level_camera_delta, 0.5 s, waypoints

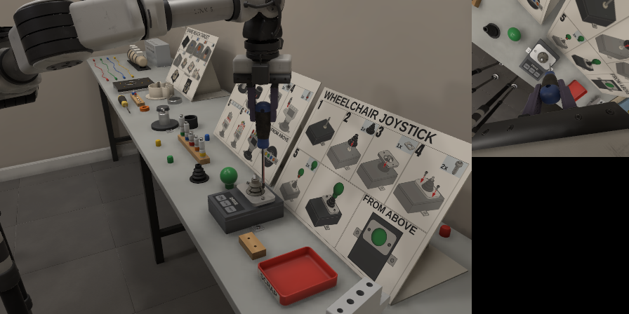R 46 282 787, 0 100 1, 98 0 -17, 31. Base. Camera 541, -2 43 90, 100 4 0

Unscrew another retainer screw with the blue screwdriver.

R500518500500554500491 B500500500
